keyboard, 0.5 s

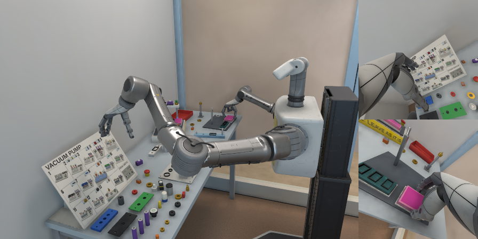R 336 773 1979, 0 100 0, -88 0 47, 52, tips 13 17 134, 26 84 136, 7 84 135, -11 47 60. L -275 470 1079, 0 100 0, 95 0 -31, 104, tips 9 10 133, 25 -112 135, 6 -113 135, -11 -113 131. Base. Camera 1583, -2 36 93, 100 5 0

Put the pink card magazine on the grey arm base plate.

R> d1 f1 z2 thumb -3 -40 11 index 1 21 4 middle 0 22 6
